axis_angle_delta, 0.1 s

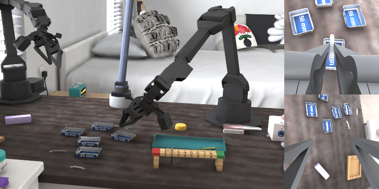R 313 -146 945, 34 46 -82, 92 0 39, 66. L 371 127 772, -9 -64 -76, -99 14 0, 7. Camera 1508 486 1203, -93 -24 -26, -26 97 2

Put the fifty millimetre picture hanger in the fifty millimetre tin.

right rotation: -0.81 -0.54 0.21 0.1
left position: 1.4 -1.5 1.6; rotation: -0.68 0.04 0.73 6.3; gripper: 0.2
